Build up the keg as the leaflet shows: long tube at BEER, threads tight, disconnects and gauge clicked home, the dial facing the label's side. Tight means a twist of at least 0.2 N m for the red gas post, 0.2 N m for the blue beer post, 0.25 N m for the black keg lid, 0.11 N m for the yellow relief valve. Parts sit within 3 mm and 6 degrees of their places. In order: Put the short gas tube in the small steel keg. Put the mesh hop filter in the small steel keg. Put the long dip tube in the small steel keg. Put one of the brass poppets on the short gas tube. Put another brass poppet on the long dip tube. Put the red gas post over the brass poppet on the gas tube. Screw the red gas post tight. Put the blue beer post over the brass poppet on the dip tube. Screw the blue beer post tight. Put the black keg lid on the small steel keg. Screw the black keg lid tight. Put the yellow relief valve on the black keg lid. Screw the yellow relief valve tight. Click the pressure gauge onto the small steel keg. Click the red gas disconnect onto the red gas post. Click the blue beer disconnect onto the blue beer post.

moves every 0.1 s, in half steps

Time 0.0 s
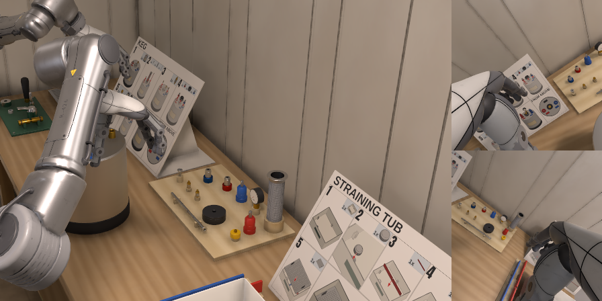C528 R458654535500600500586500551104t509490633i525612635m507613635r489613631e433645446 L428668660500600500414500449104t509510633i525388635m507387635r489387631e339655693

R497498501 L497498501
R497494501 L497496501
R497486501e502490504 L497486501e503490499
R497474501e503478502 L497474501e503478499
R496462499e503464502 L496462499e503464499
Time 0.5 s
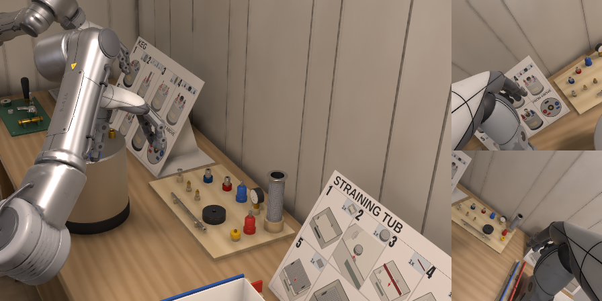C528 R458650535500600500586500551104t509490633i525612635m507613635r489613631e433642447 L428664660500600500414500449104t509510633i525388635m507387635r489387631e339653693

R496452499e503456502 L497452498e503456499
R496444499e504452505 L497444501e503450499
R497440501e506452509 L497440501e504448498
R497448501e506456506 L497450501e503454499
R497452501e504458505 L497452501e503456499
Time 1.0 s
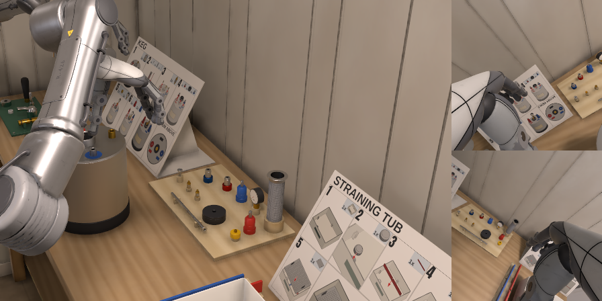C528 R458637535500600500586500551104t509490633i525612635m507613635r489613631e433630447 L428650660500600500414500449104t509510633i525388635m507387635r489387631e339640692

R497458501e503460502 L497458501e503460499
R497452501e504458505 L497452501e503458499
R496454499e502460504 L496456499e503460499
R496462499e502466504 L496462499e503466499
R497466501e503470502 L497466501e503468499
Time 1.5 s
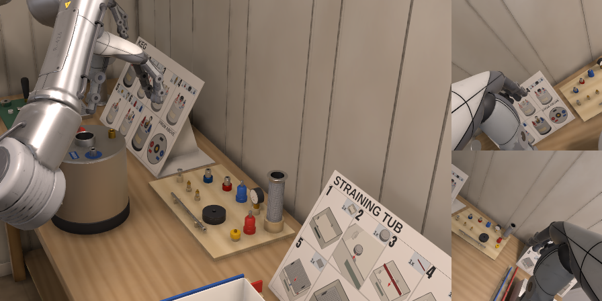C528 R458626535500600500586500551104t509490633i525612635m507613635r489613631e433619447 L428640660500600500414500449104t509510633i525388635m507387635r489387631e339629692

R497462501e505466503 L497462501e503464499
R497456501e504460505 L497456501e503458499
R496456499e502460504 L497456501e503460499
R496460499e502464504 L497460501e503464499
R497462501e504466505 L496464499e503468499
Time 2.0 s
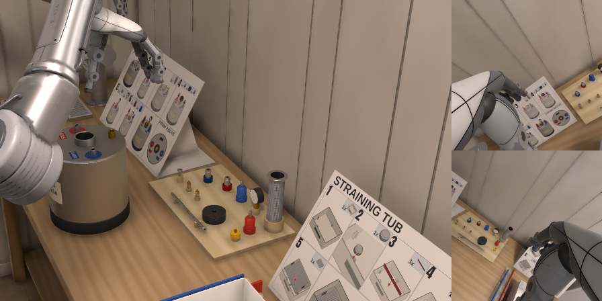C528 R458617535500600500586500551104t509490633i525612635m507613635r489613631e433609447 L428630660500600500414500449104t509510633i525388635m507387635r489387631e339618692

R497462501e504466505 L497462501e503466499
R497462501e503466502 L497464501e503466499
R497470501e501466498 L497470501e500468500
R497480501e501478498 L496480499e500478500
R496492499
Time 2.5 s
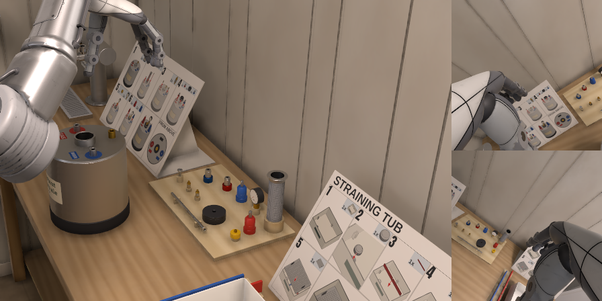C528 R458609535500600500586500551104t509490633i525612635m507613635r489613631e433600446 L428622660500600500414500449104t509510633i525388635m507387635r489387631e339610693

hold
hold
hold
hold
B500499500
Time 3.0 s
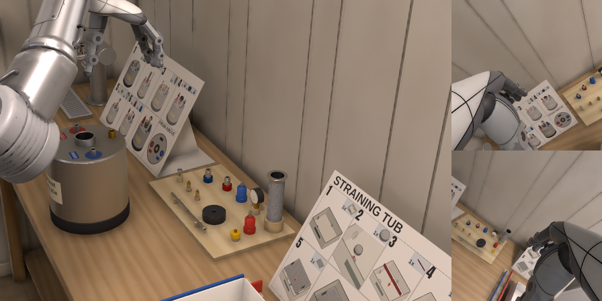C528 R458609535500600500586500551104t509490633i525612635m507613635r489613631e433600446 L428623660500600500414500449104t509510633i525388635m507387635r489387631e339610693

B500494502
B501486505
B502477508
B502470510
B502462512
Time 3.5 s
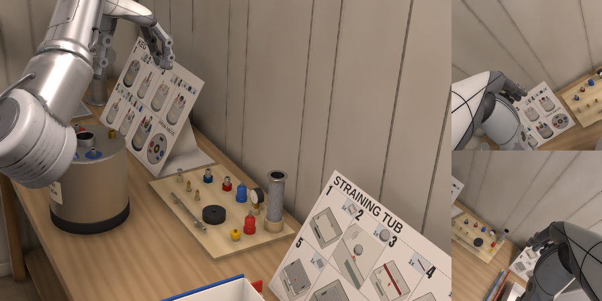C528 R464609531500600500585500553104t509490633i525612635m507613635r489613631e440600442 L431623655500600500415500447104t509510633i525388635m507387635r489387631e341610686

B503455514
B503450516
L499498497 B504445518
B504439520
B505435521
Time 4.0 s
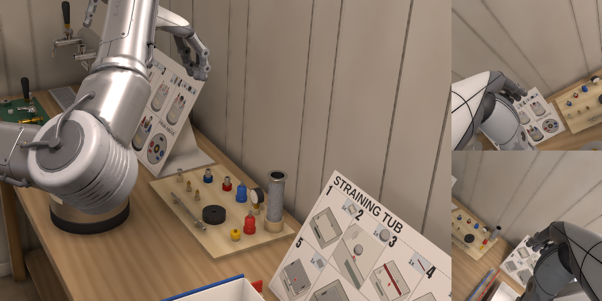C528 R481609517500600500581500558104t509490633i525612635m507613635r489613631e461600428 L440623639500600500419500442104t509510633i525388635m507387635r489387631e347610666

B505433522
B505431523
B505430523
B505430523
B505430523
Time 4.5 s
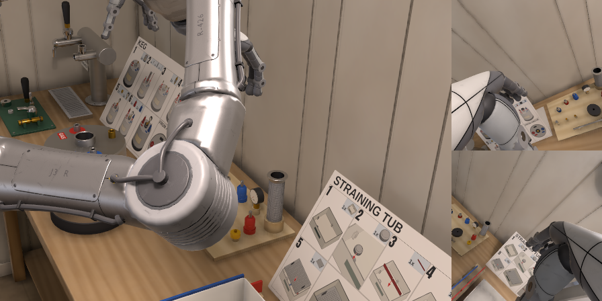C528 R504609502500600500576500565104t509490633i525612635m507613635r489613631e491600411 L453622620500600500424500435104t509510633i525388635m507387635r489387631e358610639

B505433522
B505435521
B505440519
B504444518
B503450517
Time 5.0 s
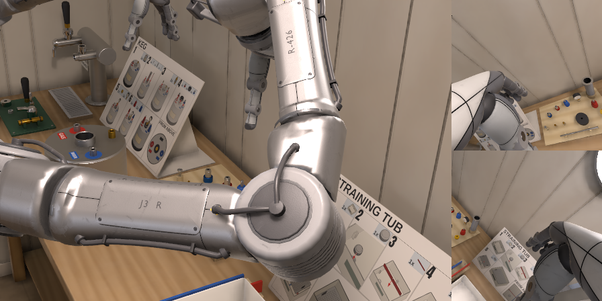C528 R526609490500600500571500570104t509490633i525612635m507613635r489613631e520600399 L467623604500600500429500430104t509510633i525388635m507387635r489387631e370610616

B503457515
B503463512
B502470510
B501478507
B501486504
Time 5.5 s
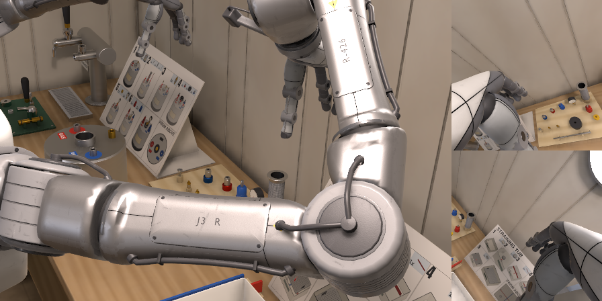C528 R537609485500600500569500573104t509490633i525612635m507613635r489613631e536600393 L473623596500600500431500427104t509510633i525388635m507387635r489387631e377610604

hold
hold
hold
hold
Lr500509501
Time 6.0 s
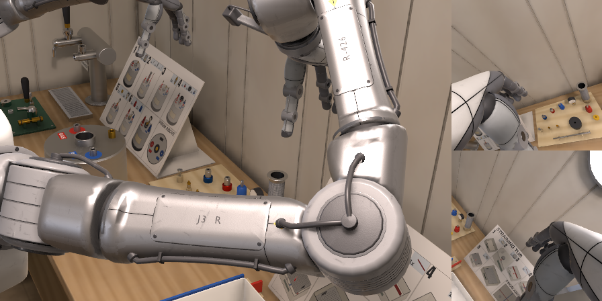C528 R537609485500600500569500573104t509490633i525612635m507613635r489613631e537600392 L473623597500600500431500427104t509510633i525388635m507387635r489387631e378610603

Lr499540495
Li501500500r500566467
Lr500557446
Lr502528451
Lr501506474
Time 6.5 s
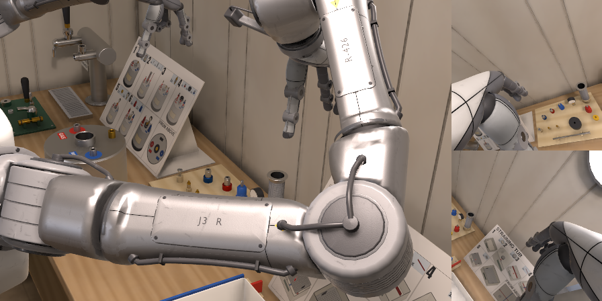C528 R537609485500600500569500573104t509490633i525612635m507613635r489613631e537600392 L473623596500600500431500427104t509510633i526388635m507387635r489457579e378610603

Lr501499490
Lr500500495
L498500503t501495501i500504501m500503500
L498502511500502500500t501491501i500508501m500507500r500500498
L498510518500504500500t502489500i500510500m500510500
